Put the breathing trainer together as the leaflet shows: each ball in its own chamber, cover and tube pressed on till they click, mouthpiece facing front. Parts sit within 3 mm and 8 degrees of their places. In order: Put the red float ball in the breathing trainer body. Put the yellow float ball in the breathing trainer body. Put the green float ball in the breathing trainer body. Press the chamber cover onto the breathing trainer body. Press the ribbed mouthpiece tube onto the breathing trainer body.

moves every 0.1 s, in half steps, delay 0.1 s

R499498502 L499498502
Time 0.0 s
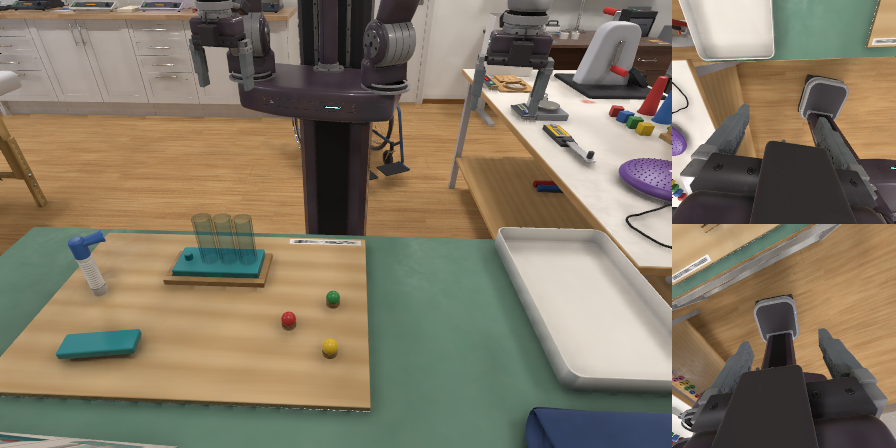C535 R441559460500600499403500525094e441467519 L579560428500600499403501526094e547470480

B504498502
B513494507
B525489514
B537483521
B547479526
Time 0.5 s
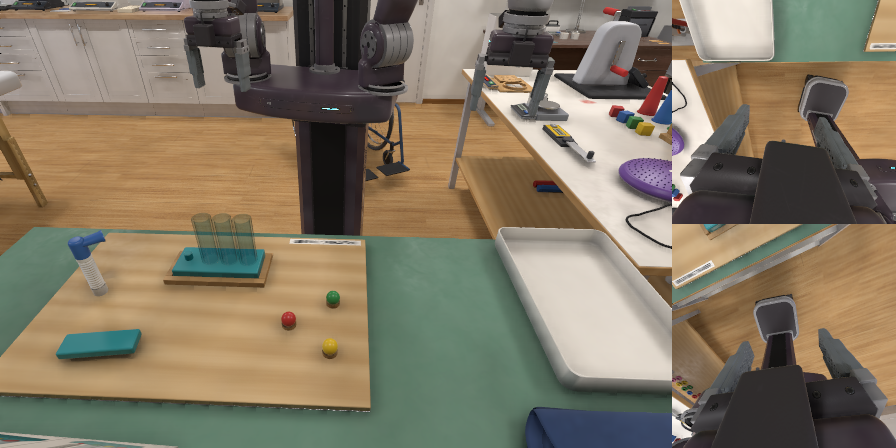C535 R439558454499600499403500522094e438467514 L577560426500600499403500523094e545470477

B554476530
B558474533
B558474533
B556476532
B550478528
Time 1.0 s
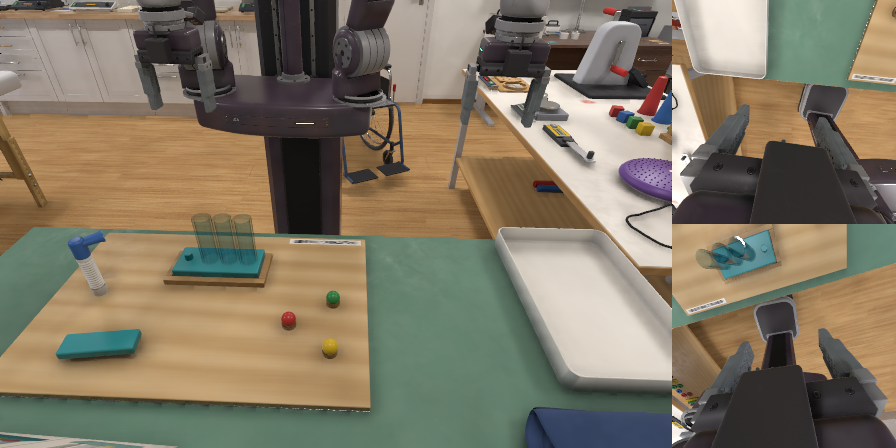C535 R428559422500600499401500511094e422467485 L569560410500600499401501512094e532470459

B542481523
B531486517
B517492510
hold
hold
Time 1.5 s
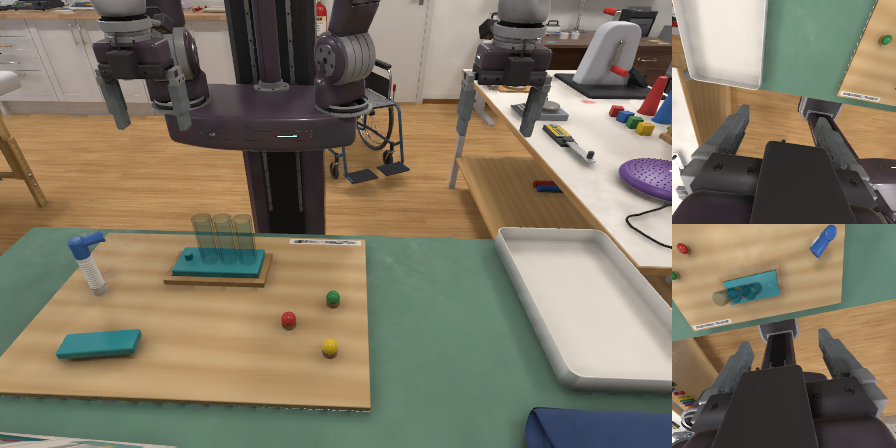C535 R424559404500600500400500505094e412467463 L565560401501600500400501506094e524470446

hold
hold
hold
hold
hold
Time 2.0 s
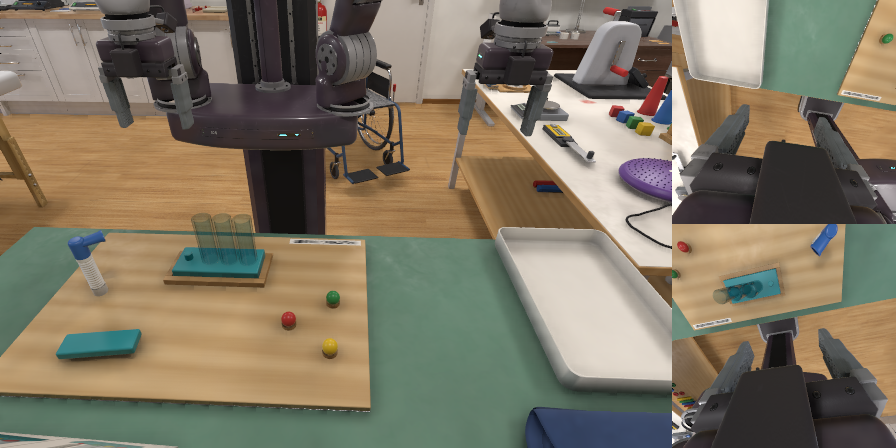C535 R424559404500600499400500505094e412467463 L566561401500600499400500506094e524470446

hold
R498502499500496500500 L489504498
R495510489500490500497 L474512488500500500492
R492520476500482500500 L452524475
R490528465500472500496 L432534465500500500491
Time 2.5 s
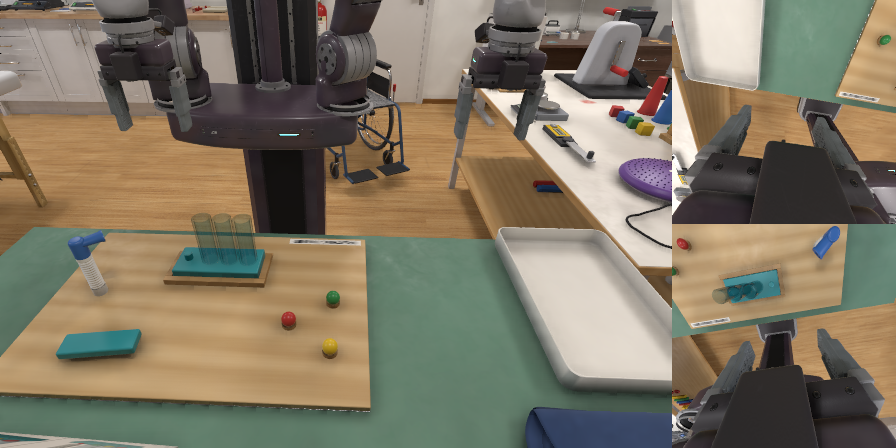C535 R424560403500600499400500500091e413467461 L562562400500600499400500506086e524470445

R489536459500466500500 L417542455
R487540453498464499497 L410548451500500500493
R487540453498462499500 L408550451
R487540453498462499497 L406550453499500502493
R487540453498462499500 L406548453
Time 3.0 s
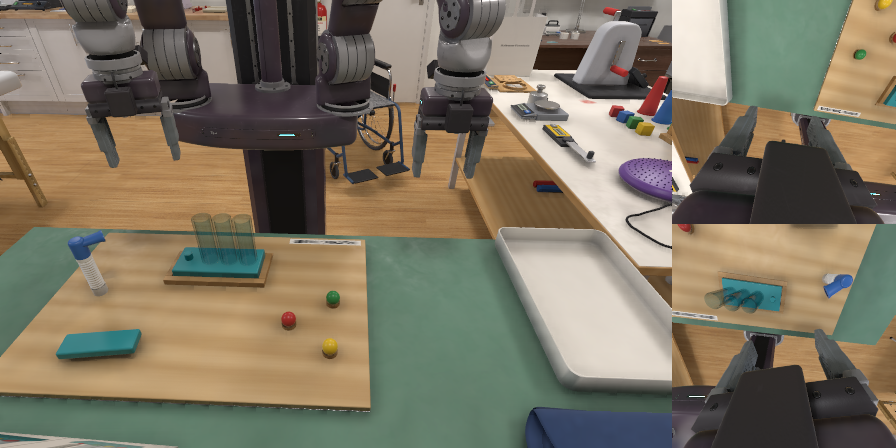C535 R421570391500600500405500469081e414471447 L541575387501600500400501506066e519473437

R487538453497460501497 L408548451499500502493
R486538452497460501500 L408550451
R487540453499462502497 L408550451497500501493
R487540453500462500500 L409550452
R487540453498460499496 L409548450
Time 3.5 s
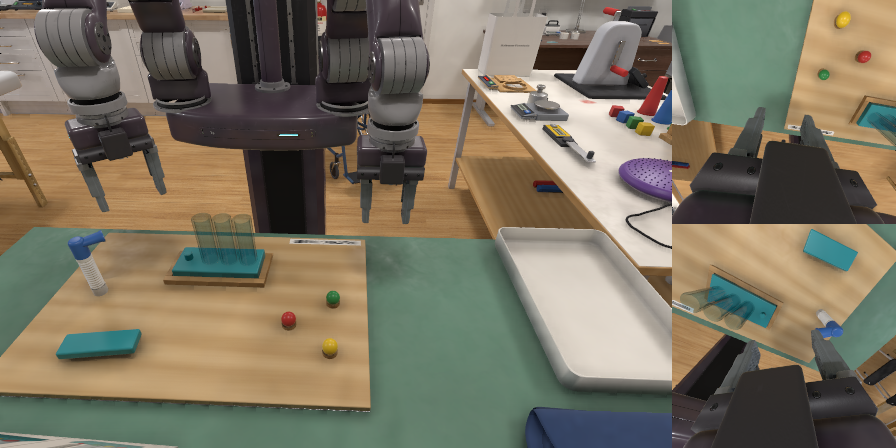C535 R418581378500600501421500438075e414478432 L517588374501600500400501505052e511479423

R487538453498462499500 L409548450
R489538452497462501497 L408550451
R490540453497462501500 L409550452
R489540455497460501500 L414548453499500502497
R487540453498460499500 L424542460499500502497
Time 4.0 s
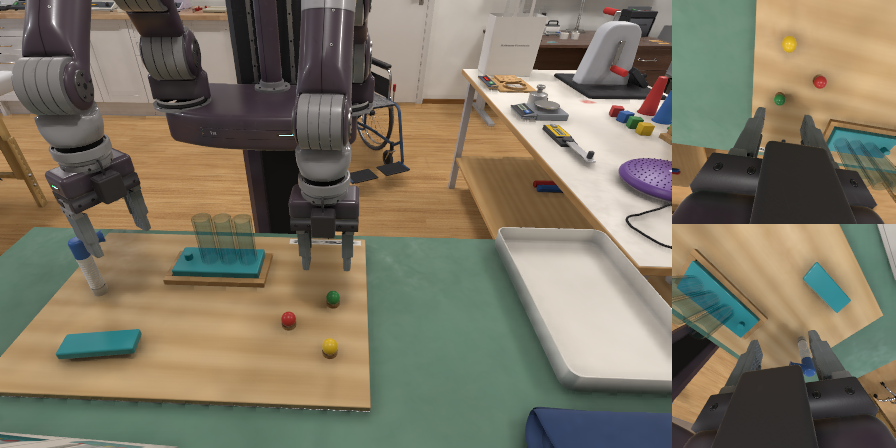C535 R415591366500600500447500415068e413488419 L494601361501600500400501505052e499491409

R489538452498462499500 L437536466
R490538453497462501500 L454524475
R490538453497460501497 L470516483
R489538455497462501500 L486506493
R489538455498462499500 L494502498
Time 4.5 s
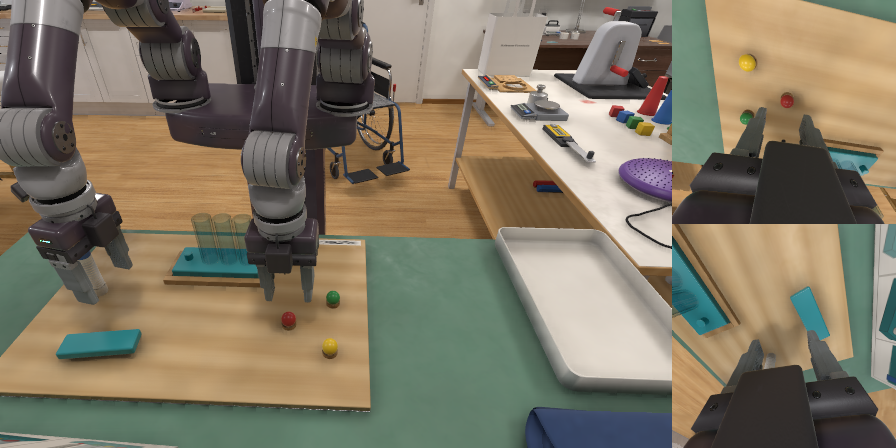C535 R412601354500600500477500403065e412501408 L481608354501600500400501505049e491502402

R491536456498464499500
R492532461497468501500
R494522472497476501500
R497512483497486501500
hold
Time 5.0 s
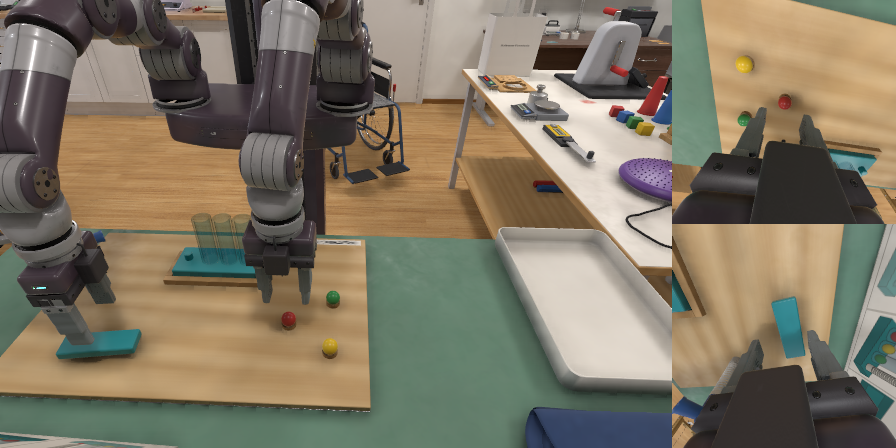C535 R410610343500600501507501400065e410514400 L480609354500600500400500505049e490502402

R499500497500498500500
hold
hold
hold
hold
hold
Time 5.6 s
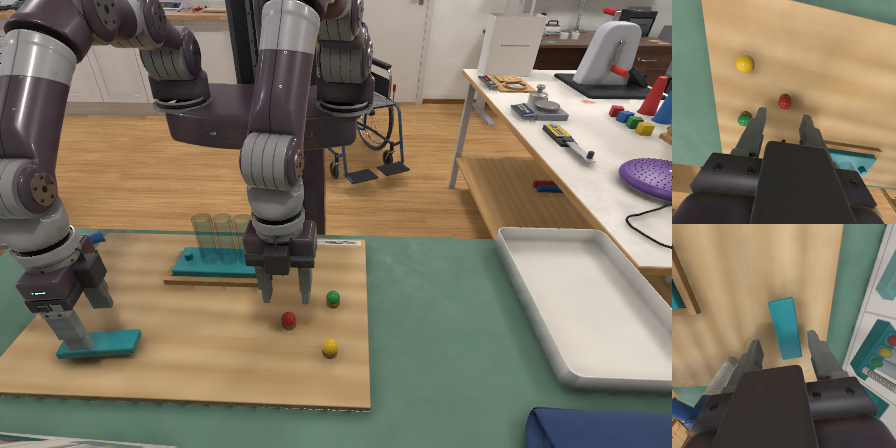C535 R410610342500600501509501400065e410515400 L480609354500600500400500505049e490502402

hold
R501496503 L501496503
R501496506
R501496506
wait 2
L499510502
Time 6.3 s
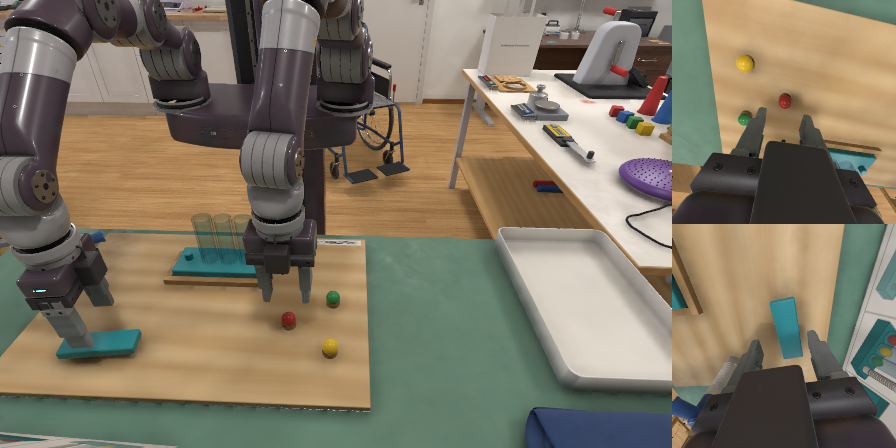C535 R410610342500600500509500400065e410515400 L480608354500600500400500505049e490502402

L499524502
L500542500
L498550499
L500542500
L501526503
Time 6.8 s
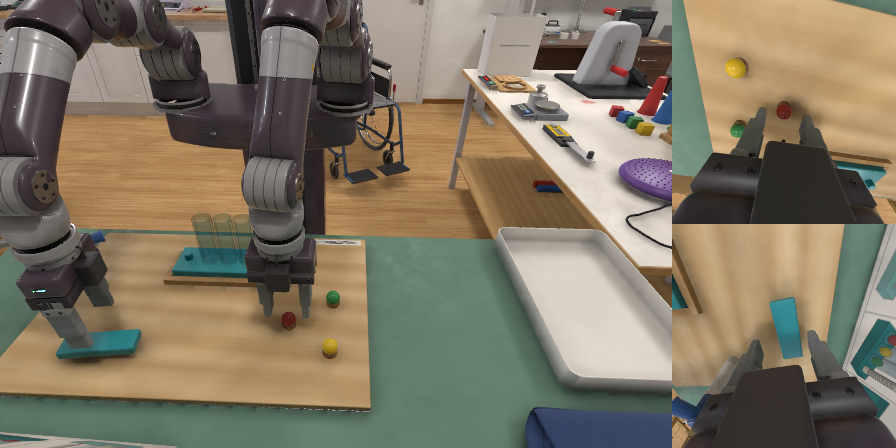C535 R410610342500600500509500400065e410515400 L480618353500600500400500505049e490508399

L501512503
hold
hold
L501498503500498500460
L502498501500498500460
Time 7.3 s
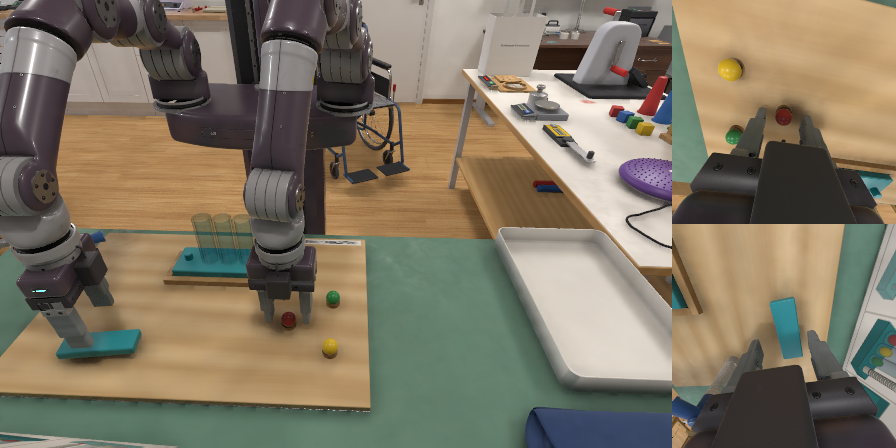C535 R410610342500600500509500400065e410515400 L480620353500600500400500505049e489510398

L502498501500500500465
L499498502
hold
hold
L499486502
L498472503
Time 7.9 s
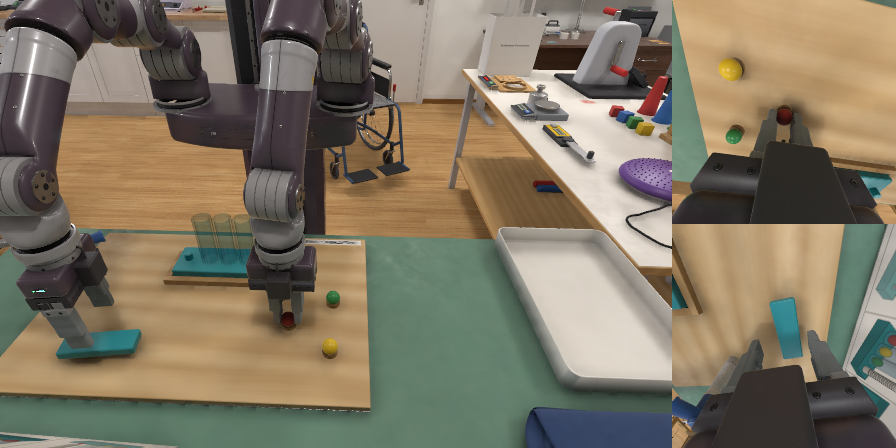C535 R410610342500600500509500400065e410515400 L480620353500600500400500505022e489510398

L492448516
L483432530
L472420546
L462418559
L459420566
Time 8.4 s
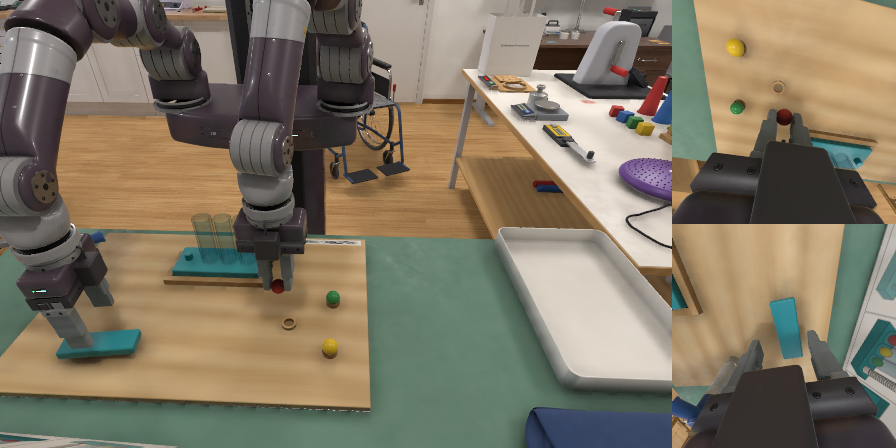C535 R410610342500600501509501400065e410515400 L475605360500600499400500505022e488499405

L457424570
L453430575
L451438578
L455454573
L460472565
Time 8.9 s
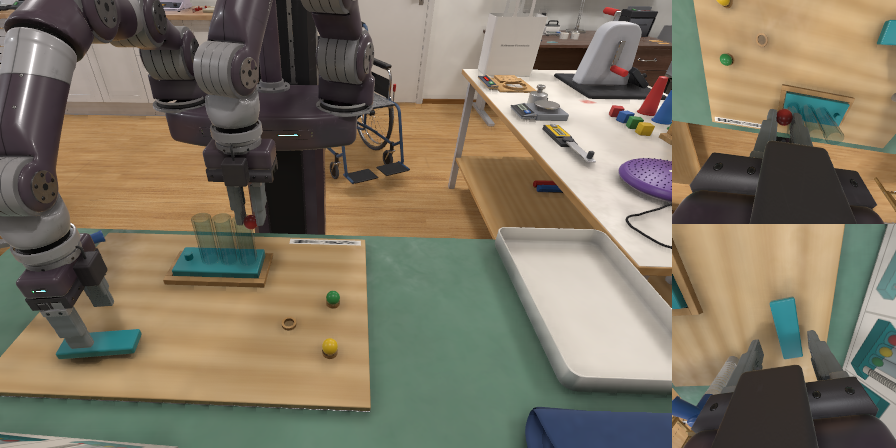C535 R410610343500600501509501400065e410515400 L464587379500600499400500505022e485483423

L472492546
L483506530
L493508514
L498504506
L501500503
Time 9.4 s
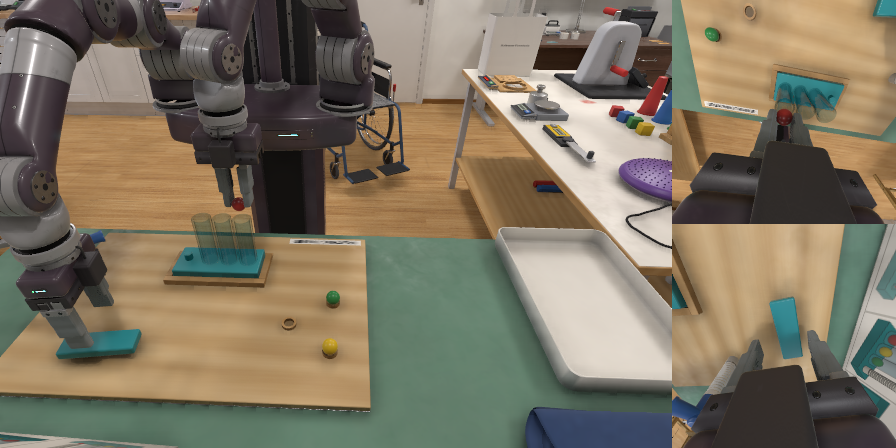C535 R410610342500600500509500400065e410515400 L458586387500600500400500505022e482479429

hold
hold
L499508504
L499516504
L499524504
L501524503
